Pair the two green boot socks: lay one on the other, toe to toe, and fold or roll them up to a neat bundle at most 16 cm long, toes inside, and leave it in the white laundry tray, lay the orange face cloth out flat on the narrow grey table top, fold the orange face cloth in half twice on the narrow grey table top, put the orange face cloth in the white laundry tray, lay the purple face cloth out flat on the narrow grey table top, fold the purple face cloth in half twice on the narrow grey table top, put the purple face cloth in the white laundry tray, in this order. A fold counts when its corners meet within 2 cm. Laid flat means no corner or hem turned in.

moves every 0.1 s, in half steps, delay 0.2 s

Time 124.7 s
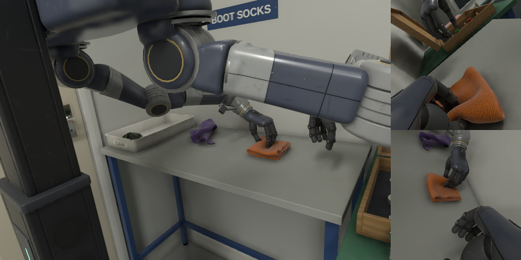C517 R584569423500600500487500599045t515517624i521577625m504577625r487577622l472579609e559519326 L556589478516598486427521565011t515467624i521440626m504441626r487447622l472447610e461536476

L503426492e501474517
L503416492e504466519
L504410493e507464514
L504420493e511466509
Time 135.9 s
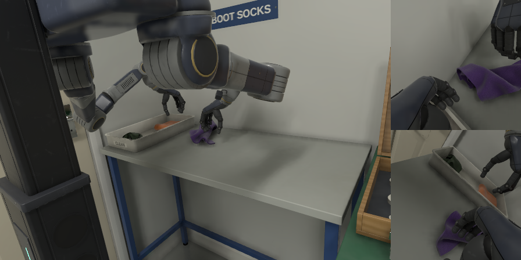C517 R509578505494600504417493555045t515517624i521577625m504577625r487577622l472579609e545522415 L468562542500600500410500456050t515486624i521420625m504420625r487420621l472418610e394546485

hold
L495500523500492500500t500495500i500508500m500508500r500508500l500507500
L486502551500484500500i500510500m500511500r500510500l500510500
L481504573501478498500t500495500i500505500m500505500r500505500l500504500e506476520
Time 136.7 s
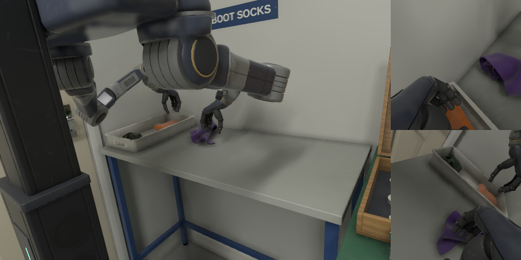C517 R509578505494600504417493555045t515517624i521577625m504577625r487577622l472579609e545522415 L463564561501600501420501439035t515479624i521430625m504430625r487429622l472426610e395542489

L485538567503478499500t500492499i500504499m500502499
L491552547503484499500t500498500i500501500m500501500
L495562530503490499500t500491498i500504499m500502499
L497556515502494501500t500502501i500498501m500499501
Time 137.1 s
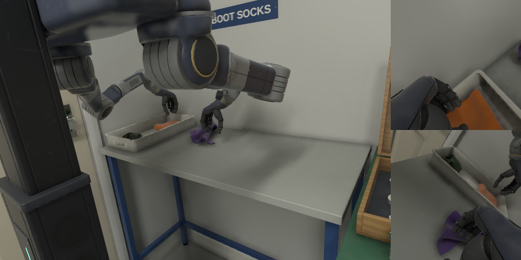C517 R509578505494600504417493555045t515517624i521577625m504577625r487577622l472579609e545522415 L459571578502600502434503425027t515474624i521433625m504432625r487430622l472428610e401537493

L498544506502496501500
L500536500
L501532498i500499500m500499500e506502499
L502518497
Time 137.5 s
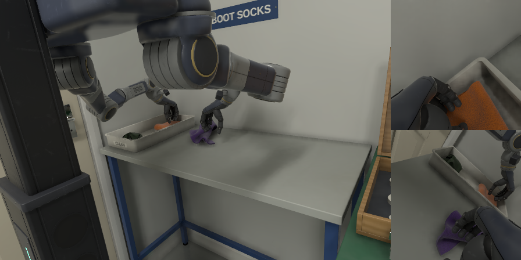C517 R509578505494600504417493555045t515517624i521577625m504577625r487577622l472579609e545522415 L458583582502600502437503423029t515475624i521431626m504431626r487430622l472428610e405539492

hold
hold
hold
L502500501
L507498504
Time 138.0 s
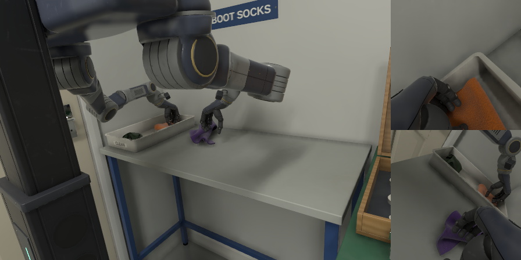C517 R509578505494600504417493555045t515517624i521577625m504577625r487577622l472579609e545522415 L458586582502600503437503423030t515475625i521431625m504431625r487430622l472428610e405540492

L510498507i500499500
L509500508
L507498507t499500499
L507498507m500499500
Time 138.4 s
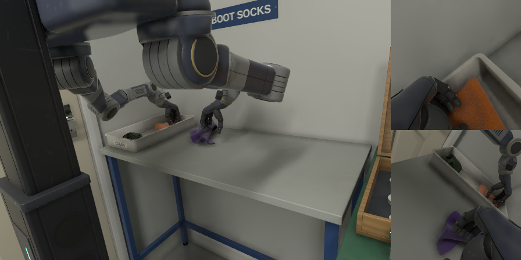C517 R509578505494600504417493555045t515517624i521577625m504577625r487577622l472579609e545522415 L460586583502600503437503423030t515476625i521431625m504431625r487430622l472428610e407539493

hold
L504494498
L499476494
L498454492
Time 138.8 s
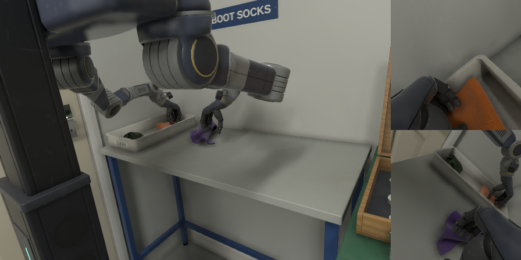C517 R509578505494600504417493555045t515517624i521577625m504577625r487577622l472579609e545522415 L461586585502600503437503423030t515476624i521431625m504431625r487430622l472428610e409537494

L502436482500506500500t501500500r500502500l500503500
L506426468500512500500t501495499i500503499m500502499r500506500l500506500
L512426453500518500500t500501501i501500500m500501500r500501500l501501499
L519432441500522500500t500497500i500502500m500501500r500497500l501498499
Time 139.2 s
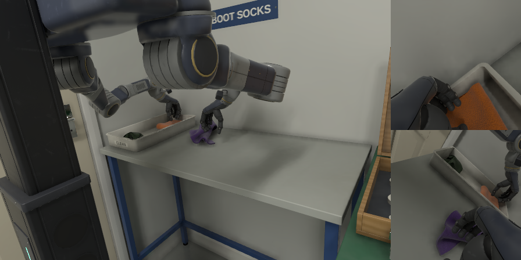C517 R509578505494600504417493555045t515517624i521577625m504577625r487577622l472579609e545522415 L461578584502600503435503424030t515476624i521430625m504430625r487431622l472428610e407536495

L525452435499528502500t500502501i500499501m500499501r500496500e487498498
L530476431496532502500l500498500e492500497
L535492427496534502500i500499500e499508494
L537500424499534502500e500514493
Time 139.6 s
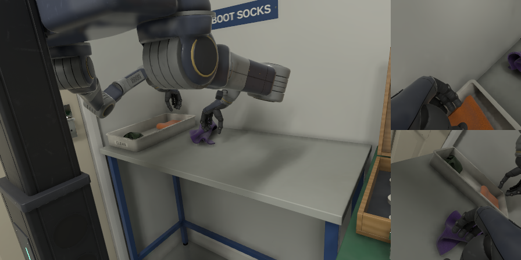C517 R509578505494600504417493555045t515517624i521577625m504577625r487577622l472579609e545522415 L465564572502600503424503435027t515474624i521432625m504431625r487431622l473429609e402536494

L535502425499534502500
L534502426496534502500
L530500439497528501500
L523500453499520502500
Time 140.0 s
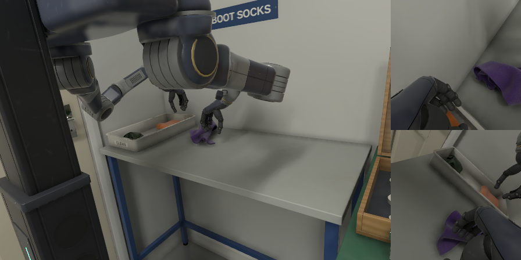C517 R509578505494600504417493555045t515517624i521577625m504577625r487577622l472579609e545522415 L473563556501600501410501457030t515475624i521431625m504430626r487430622l473428609e401539492

L513500473499512502500
hold
L501498496
hold
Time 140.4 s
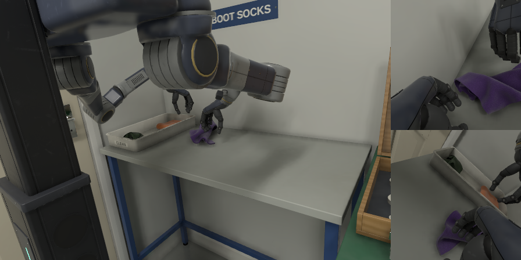C517 R509578505494600504417493555045t515517624i521577625m504577625r487577622l472579609e545522415 L478564547500600500404500472030t515475624i521431625m504430626r487430622l473428609e402541491

R501500496t500501500r500498500l500498500
R508516495500506500500t500506500i500497500m500499500
R512532496500512500500t500502500i500498500m500498500
R512540496500514500500t500506500i500497500
R507538500502514501500t500499500i500499500
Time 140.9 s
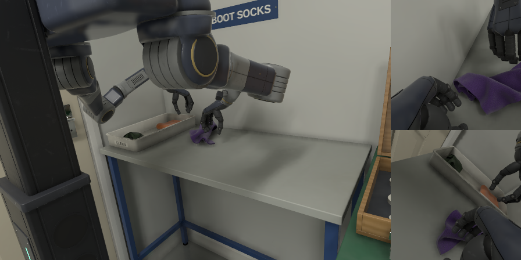C517 R510579505494600504418493557043t515519624i521576625m504577625r487575622l472577609e545523414 L478564546500600500404500473030t515475624i521431625m504430626r487430622l473428609e402541491

R496530507
R487520513500504500500i500501500
R481516514
R483516511501500498500
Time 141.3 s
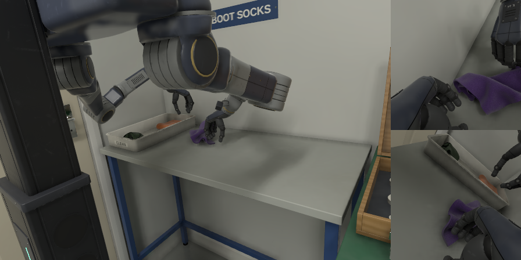C517 R511588506494600505423493564039t515520624i521574625m504575625r487575622l472577609e544528413 L478564546500600500404500473030t515475624i521431625m504430626r487430622l473428609e402541491

R491512503 L499498497
hold
hold
hold
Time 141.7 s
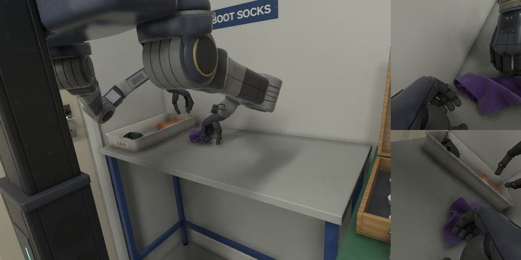C517 R508590509495600504424493564042t515518624i521574625m504575625r487575622l472577609e540529416 L478564546500600500404500473030t515475624i521431625m504430626r487430622l473428609e402541491

Rt500502500
hold
hold
hold
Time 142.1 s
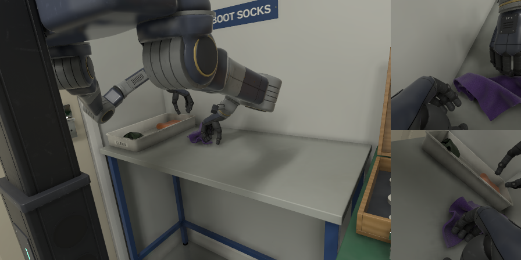C517 R508590509495600504424493564042t515518624i521574625m504575625r487575622l472577609e540528416 L478564546500600500404500473030t515475624i521431625m504430626r487430622l473428609e402541491

Ri500499500m500499500r500499500l500498500
Rt500505500i500495500m500495500r500494500l500494500 Lt500506500i500495500m500495500r500495500l500495500
hold
Ri500495500m500495500r500494500l500494500 Lt500504500
Rt500505500i500495500m500495500r500494500l500495500
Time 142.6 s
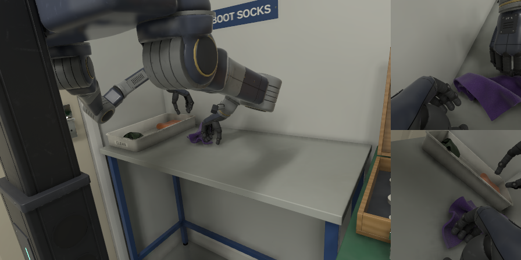C517 R508590509495600504424494564038t515519624i521572625m504572625r487571622l472573609e540528416 L478564546500600500404500473035t515478625i521428625m504428626r487427622l473425609e402541491

Rt500505500i500495500m500495500r500494500l500495500
Rt500505500i500495500m500495500r500494500l501495500
Rt500506500i500495500m500495500r500494500l501495500
Rt500507500i500494500m500495500r500494500l500495500
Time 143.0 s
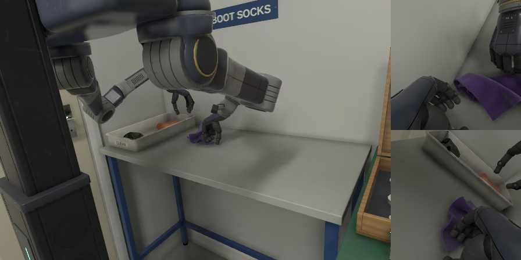C517 R508590509495600504424493564030t515521625i521566625m504566625r487564622l472566609e540528416 L478564546500600500404500473040t515480624i521426625m504426626r487425622l473423609e402541491

Rt500507500i500494500m500495500r500494500l500496500
Rt500507500i500494500m500495500r500494500l500495500
Rt500508500i500494500m500495500r500494500l500495500
R501506496t500508499i500494499m500495500r500494499l500495500
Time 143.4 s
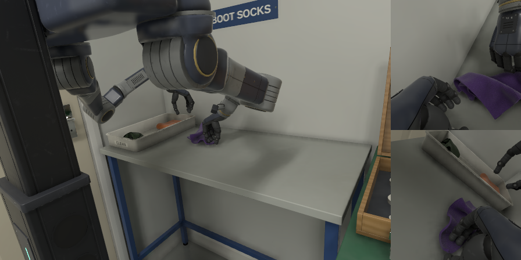C517 R508590509495600505424493564019t515526625i521559626m504560625r487556622l472560609e540528416 L478564546500600500404500473040t515480625i521426625m504426626r487425622l473423609e402541491

Rt500508499i500493499m500495500r500494499l500495500
Rt500507499i500494499m500495500l500495500
Rt500506500i500495499m500495500l500495500
Rt500506500i500495499m500495500l500496500
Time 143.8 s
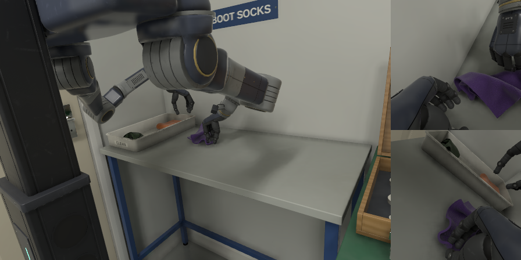C517 R507590509495600505424493564004t515534625i521552626m504553625r487548621l472554609e540529416 L478564546500600500404500473040t515480625i521426625m504426626r487425622l473423609e402541491

Rt500507500m500495500
Rt500505499i500498500m500499500
Rt500513496i499494498m501496498
Rt501520493i499490496m501494497
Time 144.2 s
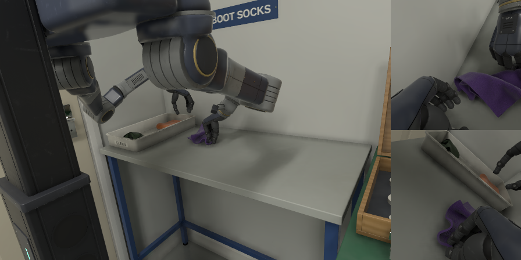C517 R507590509495600505424493564000t516535626i521550626m503550626r487547621l472549609e540529416 L478564546500600500404500473040t515480625i521426625m504426626r487425622l473423609e402541491

Rt501523491i499488495m501493497
hold
Rt501521492
hold
R501500491498506499500e507494497 L507506493
R502492489498518499500e521492485 L515518484500504500500
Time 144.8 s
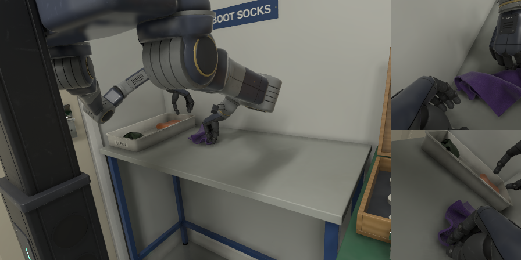C517 R508590509495600505424493564000t516538625i523550625m504548625r487547621l472549609e540529416 L478564546500600500404500473040t515480625i521426625m504426626r487425622l473423609e402541491

R503484488498528499500e530486479 L525530473500508500500
R503476485497534501500 L532538469500510500500
R503472485497536501500 L530536472501508498500
R503474485497536498500 L524532475500506500500
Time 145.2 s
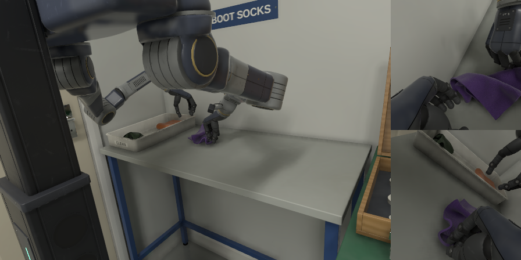C517 R508589508496600504432494573000t516538625i523549625m504548625r487547621l472549609e545527413 L481568544500600500403499476040t515480625i521426625m504426626r487425622l473423609e403543490

R502472487497538498500i497489496 L514518483500504500500
R503472488497538498500e518452498 L504506493
R503474488496538499500e512450503 L499500497
R504474486496538499500
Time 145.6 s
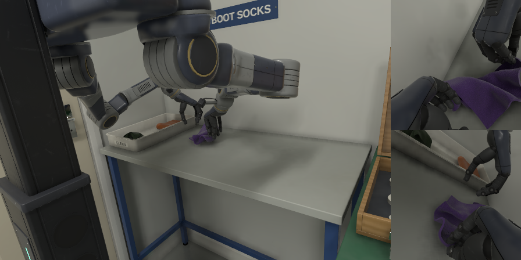C517 R509583505498600503455497589000t515539625i523550626m504548625r487547621l472549609e551519410 L486575539500600500402500480040t515480625i521426625m504426626r487425622l473423609e405546488

R502476487498534499500
R502480489498528499500
R501486491498518499500
R501492496500508500500
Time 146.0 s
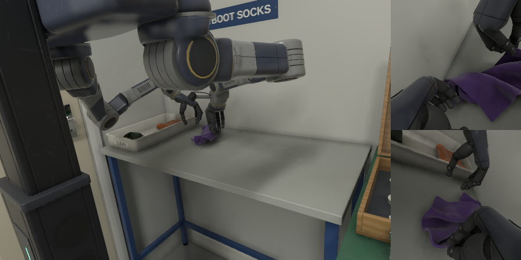C517 R510578503500600501481499598000t514539625i521549625m504548625r487547621l472549609e554509410 L486575539500600500402500480040t515480625i521426625m504426626r487425622l473423609e405547488

R499498497
hold
hold
hold
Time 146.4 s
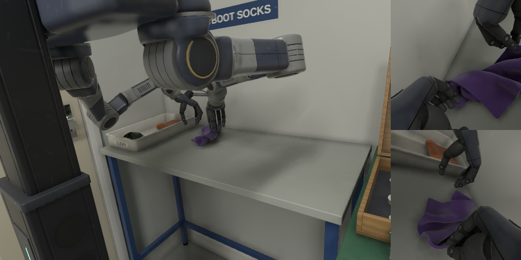C517 R510576502500600500490500599000t514539625i521549625m504548625r487547621l472549609e554508410 L486575539500600500402500480040t515480625i521426625m504426626r487425622l473423609e405547488

hold
R498500496 L501496496
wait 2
R501498496 L502502494
L503512481501492498500
L505524463503484495500
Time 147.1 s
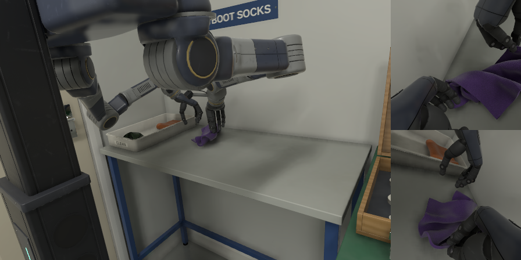C517 R510576502500600500489500599000t514539625i521549625m504548625r487547621l472549609e554508410 L486575539500600500402500480040t515480625i521426625m504426626r487425622l473423609e405547488

L507536445503476492500
L510540437503472492500e485552438
R499498497 L510536447502476494500
L507532464502484497500
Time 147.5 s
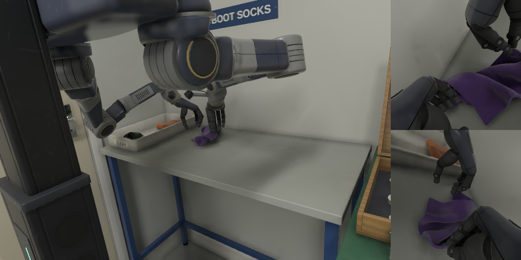C517 R510576502500600500489500599000t514539625i521549625m504548625r487547621l472549609e554508410 L488580532503600501405503469040t515480625i521426625m504426626r487425622l473423609e403555480

L503534481501492498500
L503532492
L499520497
hold
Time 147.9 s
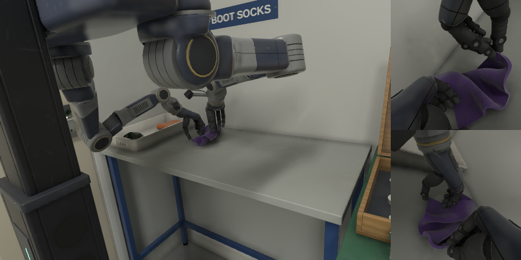C517 R510576502500600500489500599000t514539625i521549625m504548625r487547621l472549609e554508410 L489588524506600503410507457040t515480625i521426625m504426626r487425622l473423609e402562470

hold
L499504497t500501500
Lt500495500i500504500m500505500r500504500l500505500
Li500505500m500506500r500505500l500506500
Li500505500m500506500r500505500l500506500
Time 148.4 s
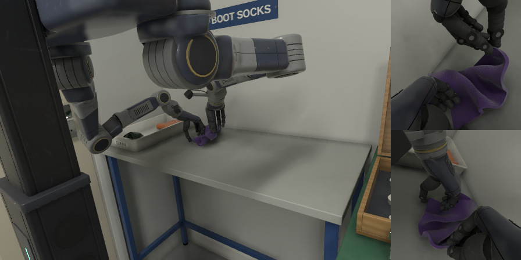C517 R510576502500600500489500599000t514539625i521549625m504548625r487547621l472549609e554508410 L489590524507600503410507457039t515480624i521426625m504426626r487425622l473423609e402563469

Lt500495500i500505500m500506500r500505500l500505500
Lt500495500i500505500m500506500r500505500l500505500
Lt500495500i500505500m500506500r500505500l500505500
Lt500494500i500505500m500506500r500505500l500505500
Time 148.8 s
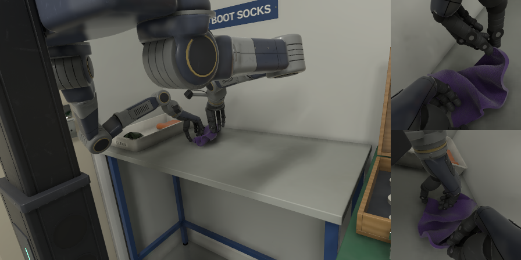C517 R510576502500600500489500599000t514539625i521549625m504548625r487547621l472549609e554508410 L489590524506600503410507457030t515477625i521432625m504433626r487431622l473431609e402563469

Lt500494500i500505500m500506500r500505500l500505500
Lt500494500i500506500m500506500r500505500l500505500
Lt500494500i500506500m500506500r500505500l500505500
Lt500494500i500506500m500506500r500505500l500505500
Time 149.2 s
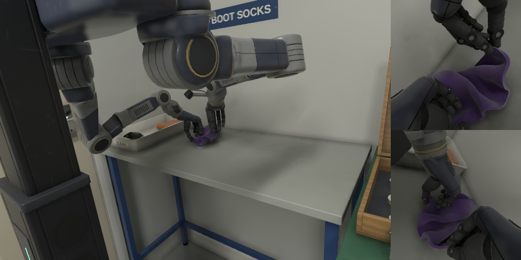C517 R510576502500600500489500599000t514539625i521549625m504548625r487547621l472549609e554508410 L489590524506600503410507457017t515471625i521438626m504440626r487438622l472437609e402563469

Lt500493500i500506500m500506500r500505500l500505500
Lt500493499i500507499m500506499r500505500l500505500
Lt500492499i500508499m500502499r500506500l500505500
Lt500496499i500508498r500506500l500505500
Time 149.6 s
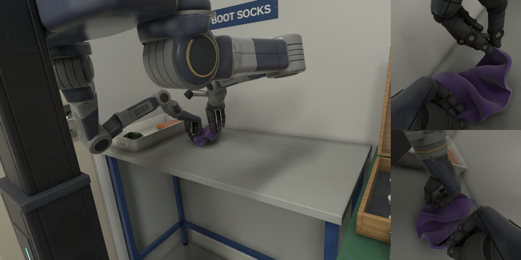C517 R510576502500600500489500599000t514539625i521549625m504548625r487547621l472549609e554508410 L490590524507600504410508457006t515466625i521444626m504446626r487444622l472444609e402563469

Lt500492498i499505498m500504498r500505500l500504500
Lt501485496i499508497m501507498
Lt502479493i499511496m501508497
Lt502478492i499512495m501508496
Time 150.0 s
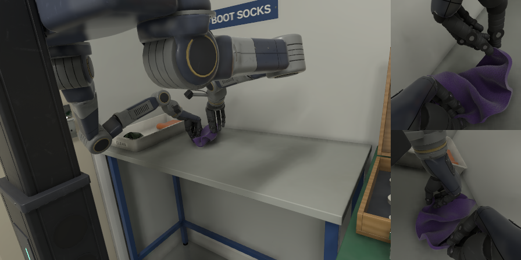C517 R510576502500600500489500599000t514539625i521549625m504548625r487547621l472549609e554508410 L490590524507600504410508457004t515465626i522447626m504447626r487451622l472450609e402563469

Lm500509496
L498502496
L494488501
L490472508
L489456510
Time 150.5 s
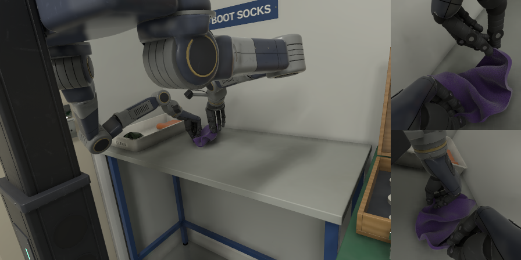C517 R510576502500600500489500599000t514539625i521549625m504548625r487547621l472549609e554508410 L489590524507600503410507457000t515463625i522447626m503448626r487453622l472451609e402563469

L486450510
L487454508
L491464506
L496480502
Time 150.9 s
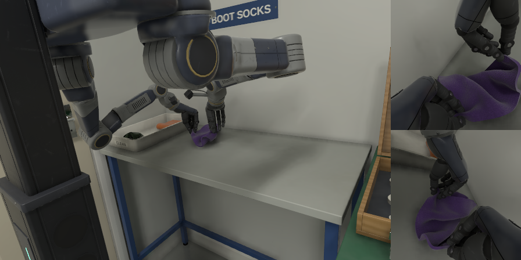C517 R510576502500600500489500599000t514539625i521549625m504548625r487547621l472549609e554508410 L487581526507600503410507457000t515463625i522447626m503448626r487453622l472451609e401560472

L498492499
hold
hold
R518482498500508500500 L512482500499496502500e505484522
R538464501500518500500 L526462507499492502500
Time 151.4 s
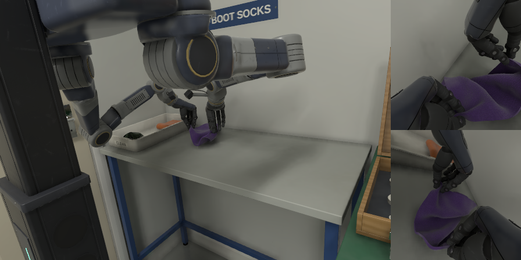C517 R510576502500600500489500599000t514539625i521549625m504548625r487547621l472549609e554508410 L486577527506600503410507457000t515463625i522447626m503448626r487453622l472451609e401559474

R554450502500526500500 L538446511499488502500
R564442501500530500500e511464490 L545436512498486503500
R568436501500532500500e509462489 L546432513499486504500e529472533
R570434503500530500500e507466490 L545432515501486503500e547446545
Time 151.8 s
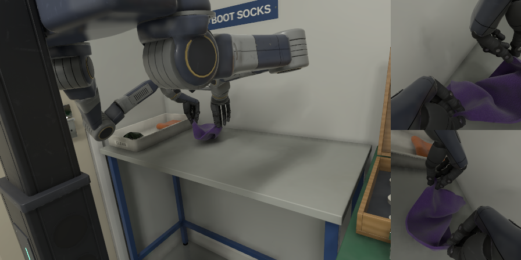C517 R517570502500600500501500600000t514539625i521549625m504548625r487547621l472549609e555504408 L491570529505600502412506452000t515462625i522447626m503448626r487453622l472451609e404554481

R570434503500526500500e507468490 L546432513498486503500e548436548
R567434503500522500500e504470491 L546430513499488502500
R567436503500520500500e502474494 L545432515500490500500
R569434504500518500500e499476497 L545434515500492500500
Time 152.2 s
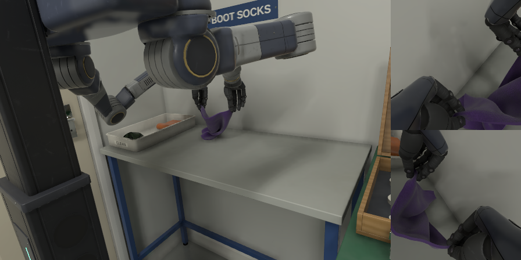C517 R532555504500600500524500597000t514540624i521549625m504546625r487547621l472549609e558496405 L501556533502600501418503443000t515463625i522447626m503448626r487453622l472451609e414542492

R568434501498518499500e497474498 L545434512499492502500
R568434501500518500500e494474501 L545434512501492503500
R567434503501518498500e492478505 L543434514501492503500
R563436503501516498500e489478510 L543436514500492500500
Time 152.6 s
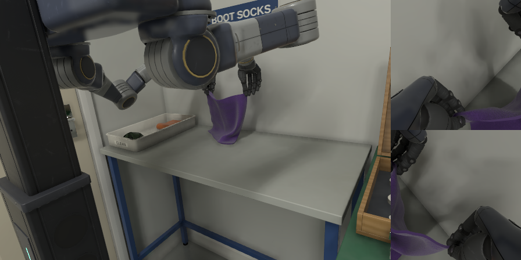C517 R548541505500600500538500592000t514540624i521548625m504546625r487547621l472549609e558489404 L511541537501600501422501437000t515463625i522447626m503448626r487453622l472451609e426529498

R552448501500514500500 L536446511500492500500
R540460500500512500500 L526458507500494500500
R522476500 L512476503
L503492499
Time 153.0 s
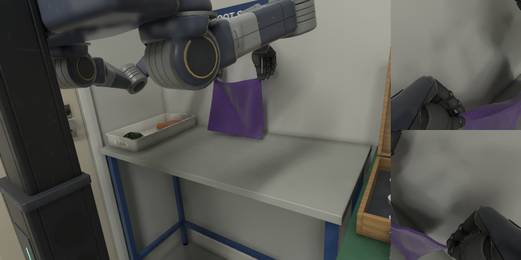C517 R562528506500600500549500587000t514540624i521548625m504546625r487547621l472549609e556484404 L521528540500600500426500433000t515463625i522447626m503448627r487453622l472451609e437515499

hold
hold
hold
hold
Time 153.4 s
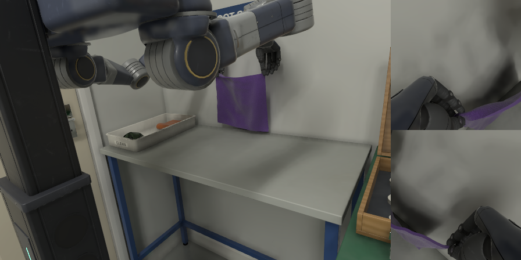C517 R565525506500600500551500586000t514540624i521548625m504546625r487547621l472549609e556483405 L523525541500600500427500432000t515463625i522447626m503448627r487453622l472451609e440512499

L497500498
hold
hold
hold
